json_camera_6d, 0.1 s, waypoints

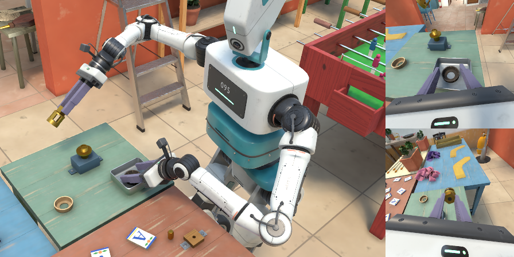R -422 -64 1443, -60 79 -14, -55 -29 78, 30. L -200 145 1451, -71 13 70, 57 -48 67, 64. Base. Camera 1051, 6 -79 -61
{"right": {"position": [-0.422, -0.064, 1.443], "rotation": [-0.577, -0.547, -0.607, -0.553, -0.286, 0.783], "gripper": 0.030}, "left": {"position": [-0.200, 0.145, 1.451], "rotation": [-0.419, -0.869, -0.262, 0.572, -0.477, 0.668], "gripper": 0.064}, "base": [0.000, 0.000, 0.000]}

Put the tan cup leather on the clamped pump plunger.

{"right": {"position": [-0.422, -0.065, 1.442], "rotation": [-0.578, -0.545, -0.607, -0.553, -0.285, 0.783], "gripper": 0.000}, "left": {"position": [-0.199, 0.130, 1.438], "rotation": [-0.424, -0.869, -0.255, 0.571, -0.475, 0.669], "gripper": 0.075}, "base": [0.000, 0.000, 0.000]}
